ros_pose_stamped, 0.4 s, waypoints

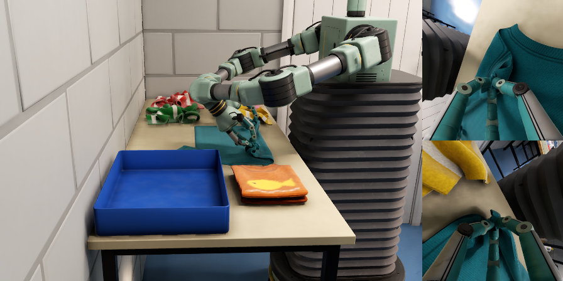R 355 -116 36, -78 -3 -62, -32 88 36, 3, tips 0 -5 146, 9 6 145, -9 8 146. L 409 167 42, -66 -3 -75, 40 83 -38, 2, tips 0 6 146, 7 -7 147, -9 -7 146. Base. Camera 619 1540 506, -6 -95 -31, -100 6 1
right_pose: {position: {x: 0.3553, y: -0.1165, z: 0.0357}, orientation: {x: 0.229, y: -0.871, z: -0.096, w: 0.424}}
right_gripper: {position: 0.0027}
right_thumb: {thumb_x: 0.0000, thumb_y: -0.0047, thumb_z: 0.1460}
right_index: {index_x: 0.0095, index_y: 0.0064, index_z: 0.1449}
right_middle: {middle_x: -0.0087, middle_y: 0.0081, middle_z: 0.1458}
left_pose: {position: {x: 0.4090, y: 0.1670, z: 0.0425}, orientation: {x: -0.267, y: -0.897, z: 0.114, w: 0.334}}
left_gripper: {position: 0.0025}
left_thumb: {thumb_x: 0.0000, thumb_y: 0.0064, thumb_z: 0.1465}
left_index: {index_x: 0.0072, index_y: -0.0071, index_z: 0.1472}
left_middle: {middle_x: -0.0090, middle_y: -0.0065, middle_z: 0.1458}
base: {forward: 0.0000, left: 0.0000, turn_left: 0.000}

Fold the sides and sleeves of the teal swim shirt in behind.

right_pose: {position: {x: 0.3611, y: -0.1162, z: 0.0348}, orientation: {x: 0.225, y: -0.859, z: -0.103, w: 0.449}}
right_gripper: {position: 0.0430}
right_thumb: {thumb_x: 0.0000, thumb_y: 0.0267, thumb_z: 0.1205}
right_index: {index_x: -0.0252, index_y: -0.0139, index_z: 0.1118}
right_middle: {middle_x: 0.0289, middle_y: -0.0165, middle_z: 0.1080}
left_pose: {position: {x: 0.4298, y: 0.1662, z: 0.0340}, orientation: {x: -0.264, y: -0.890, z: 0.118, w: 0.353}}
left_gripper: {position: 0.0465}
left_thumb: {thumb_x: 0.0000, thumb_y: -0.0270, thumb_z: 0.1201}
left_index: {index_x: -0.0301, index_y: 0.0175, index_z: 0.1069}
left_middle: {middle_x: 0.0280, middle_y: 0.0160, middle_z: 0.1086}
base: {forward: 0.0002, left: 0.0000, turn_left: 0.000}
